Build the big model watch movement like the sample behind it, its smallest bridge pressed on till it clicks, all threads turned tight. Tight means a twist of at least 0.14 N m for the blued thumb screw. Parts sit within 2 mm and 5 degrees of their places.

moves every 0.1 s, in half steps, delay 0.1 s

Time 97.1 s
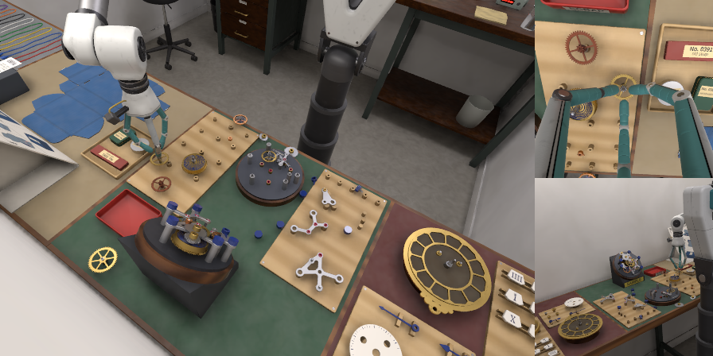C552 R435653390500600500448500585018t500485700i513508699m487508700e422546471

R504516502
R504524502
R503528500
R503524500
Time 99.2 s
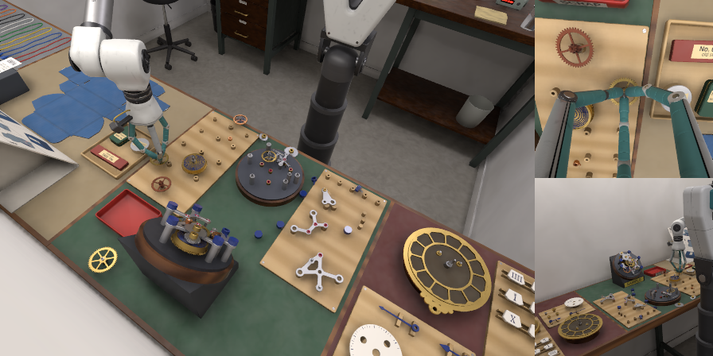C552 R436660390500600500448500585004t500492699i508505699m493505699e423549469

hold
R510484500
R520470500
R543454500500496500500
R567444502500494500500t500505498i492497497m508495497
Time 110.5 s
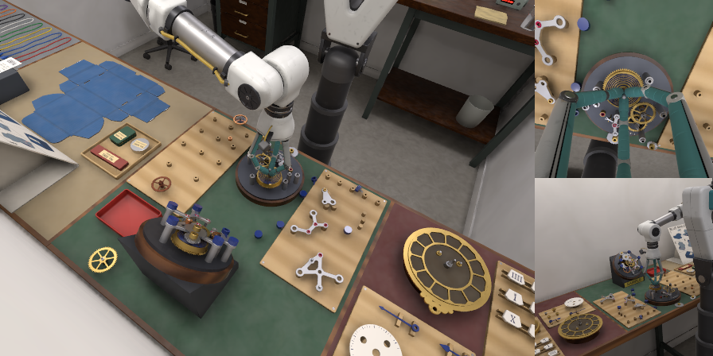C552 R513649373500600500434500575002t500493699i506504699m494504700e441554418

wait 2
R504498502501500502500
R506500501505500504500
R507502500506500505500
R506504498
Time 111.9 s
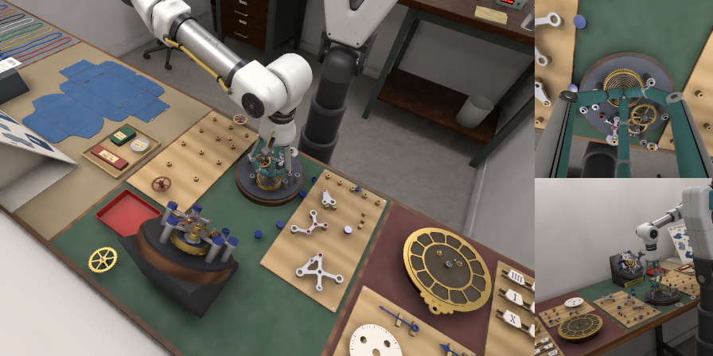C552 R514652373498600503434497575002t500492699i506504699m494503700e443555416

hold
hold
R501498502
hold
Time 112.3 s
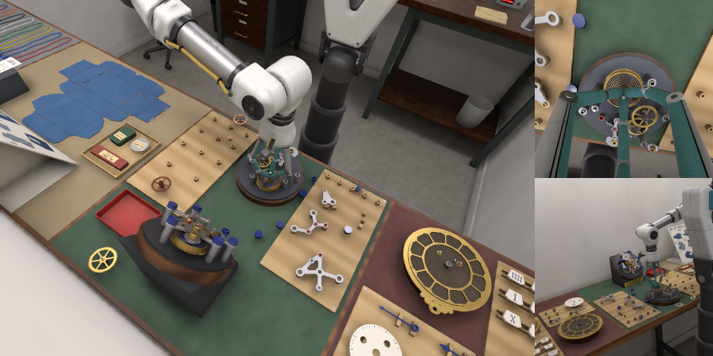C552 R514653373498600503434497575002t500492699i506504699m494503700e443556416

hold
hold
hold
R503498500e498494501
hold
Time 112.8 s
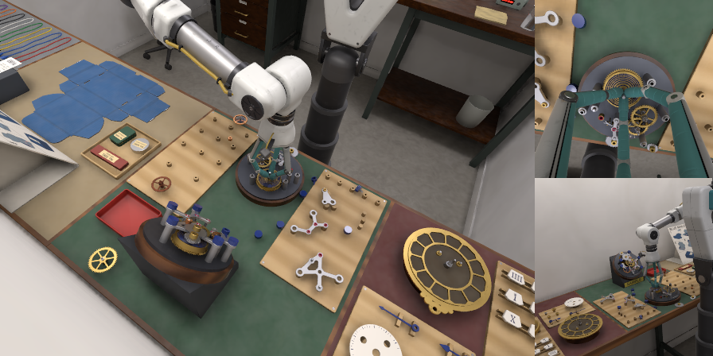C552 R514653373498600503434497575002t500492699i506504699m494503700e443556416

hold
hold
hold
R503500500t500505498i493496497m508496496
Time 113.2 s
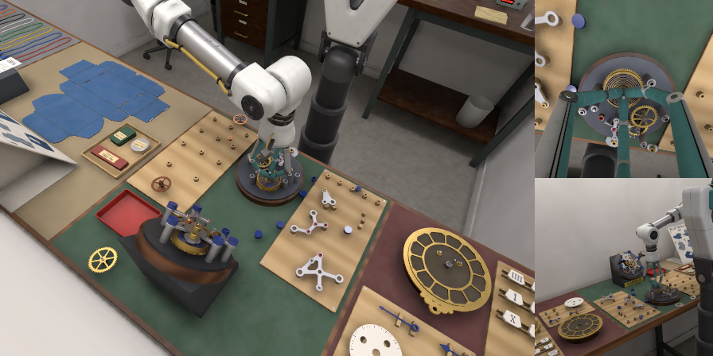C552 R514653373498600503434497575002t500492699i506504699m494503700e443555416

Rt500500501i500500501m500500501
Rt500499500i501500500m499500500
Rt500498500i501501500m499501500
Rt500498499i501501499m499501499
Rt500497500i502501500m498501500
Rt500496500i504502500m496502500
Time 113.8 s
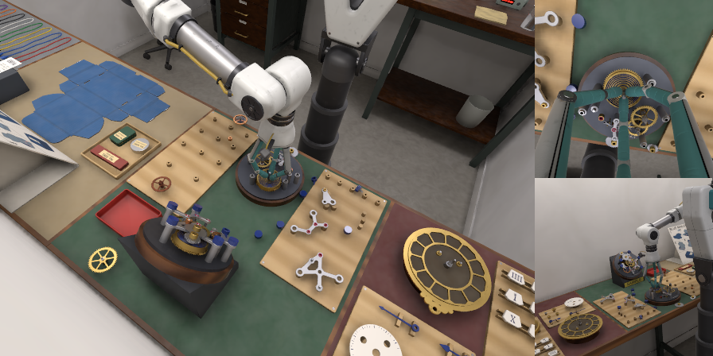C552 R514653373498600503434497575007t500490699i508505699m492505700e443555416

hold
hold
Ri501500500
R496492501
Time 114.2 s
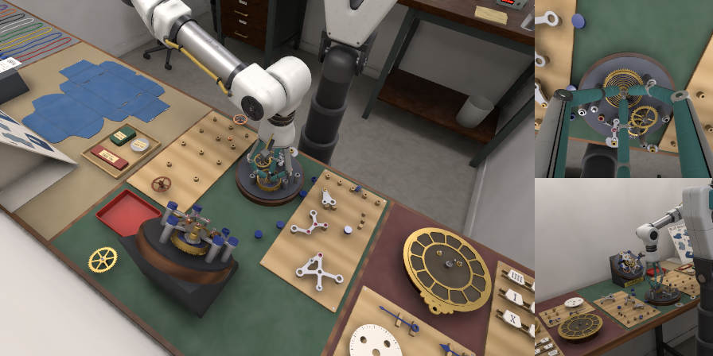C552 R514653373498600503434497575015t500486699i512507699m488507700e443555416

R482480496497504500500
R456472491494508499500t500495500i505503500m496503500
R425470484490514497500t500493500i506504500m494504500
R399472477486520495500t500496500i504502500m496503500
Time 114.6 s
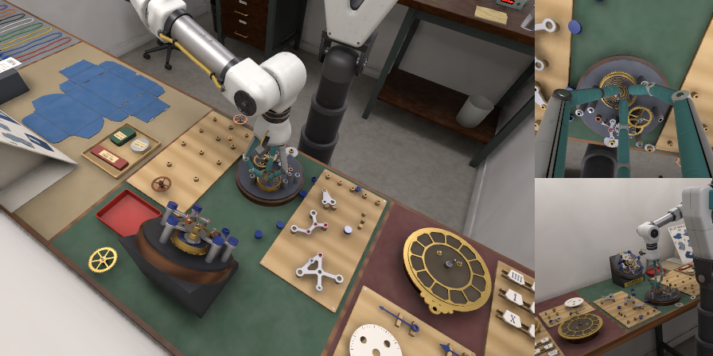C552 R510651372498600501436498577020t500483699i514508699m486508700e441554418

R380476471482524493500t500494500i506503500m494504500
R369482464482526493500t500496500i504502500m497502500
R366486457481528492500t500491500i508504500m492504500
R365490449481528492500t500497500i503502500m497501500e464490585
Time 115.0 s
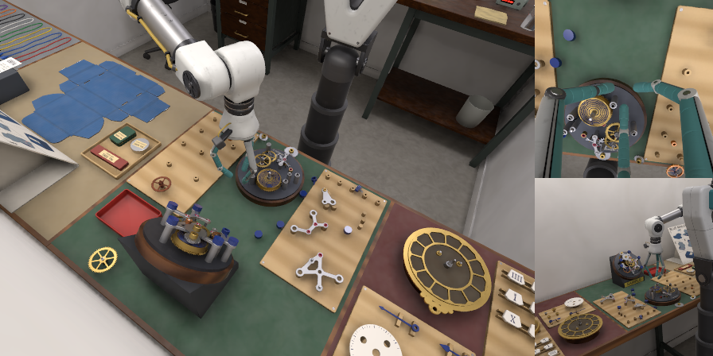C552 R491648367502600492446507584035t500476700i521512700m480512700e432551432

R367496445481528492500t500493500i506503500m494503500
R369498441481528492500t500491500i508505500m492505499
R371500440481526492500
R370502439483526491500
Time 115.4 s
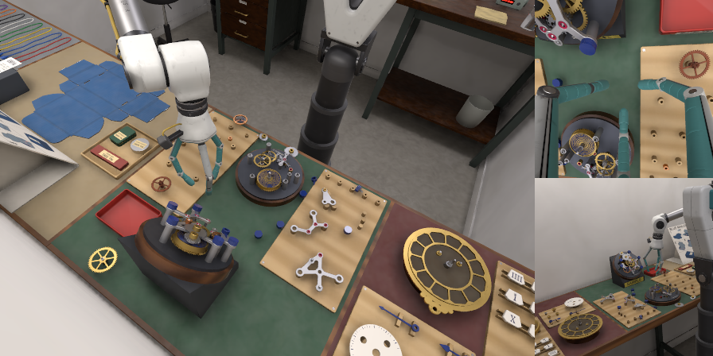C552 R470647358505598483460518590055t500466700i529517700m471516700e427550444

R370502439481526489500
R370502439481528489500
R371502440481528489500
R370500439480526487500
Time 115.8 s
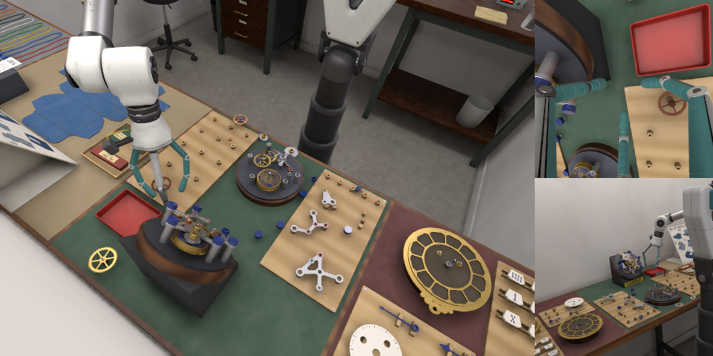C552 R450648347508596473474528592060t500464700i532518700m468518699e426552450

R371502440482526486500
R371504437482526486500
R373506433483526485500
R385512432483524485500
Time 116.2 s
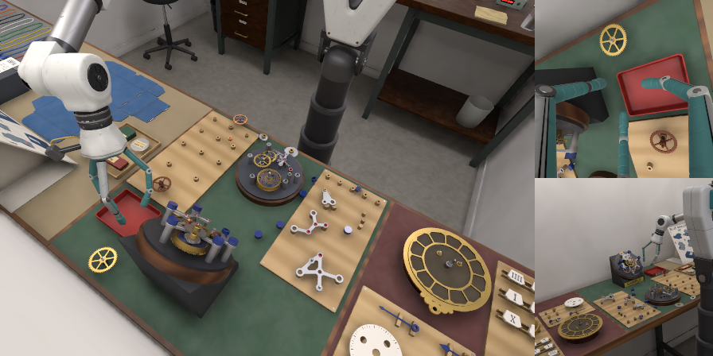C552 R429648337511592463490538592060t500464700i532518700m468518699e427556450

R400518428485524487500
R423524433486520488500
R446526443488516491500
R468520459492512493500
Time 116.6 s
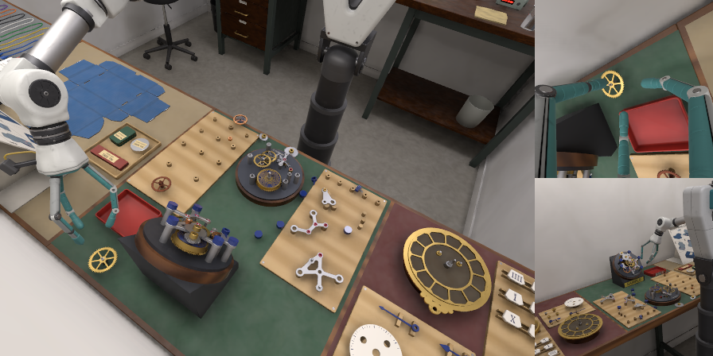C552 R414651325514588455504545589060t500464700i532518700m468518699e431564442

R485510477
R496502491497504500500
hold
hold
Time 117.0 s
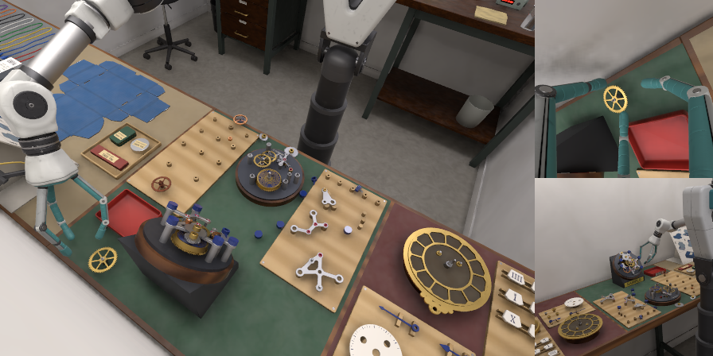C552 R410653321514587452509547588060t500464700i532518700m468518699e435567436

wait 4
R504494499
hold
hold
R504494502497486510500
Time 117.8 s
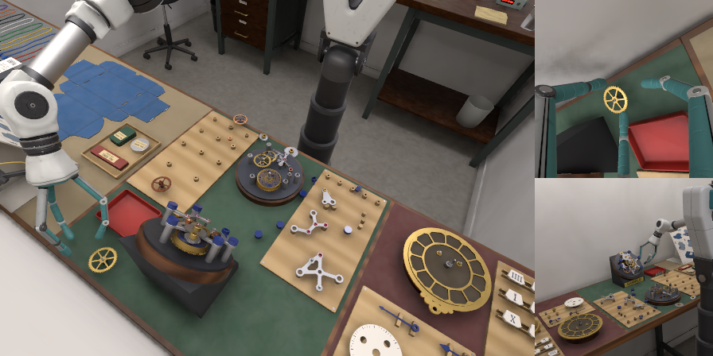C552 R410653321513587452509547588060t500464700i532518700m468518699e434567436

R504494505495470519500
R504494505492452529500
R506496505491438537500
R506496505490426543500
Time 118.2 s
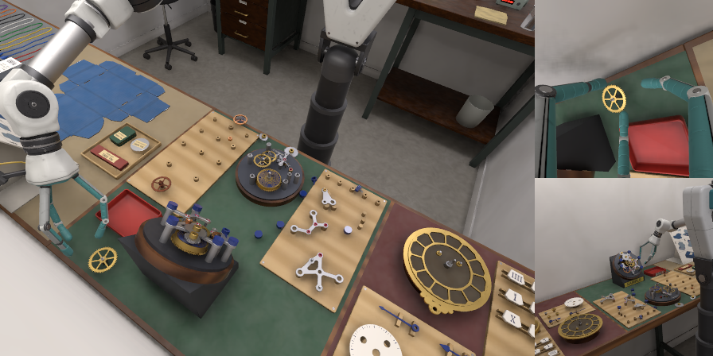C552 R410653321513587452494549587060t500464700i532518700m468518699e434567437

R505496504488418550500
R504496505486412551500
R504496505486408554500
R505498506487406555500
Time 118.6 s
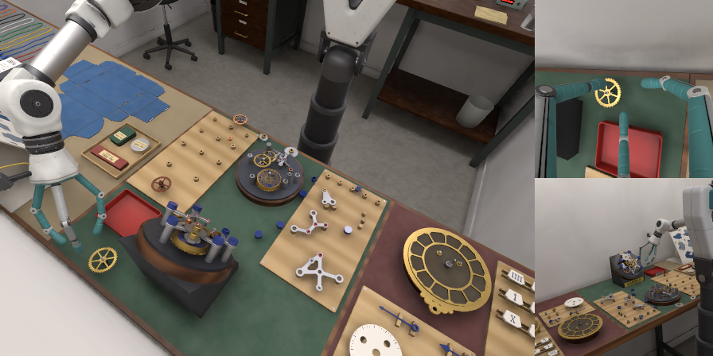C552 R411653321512587451449547572060t500464700i532518700m468518699e434567438

R505496506487406555500
R506496505487406555500
R504496505489408554500e500498503
R505498504489414551500
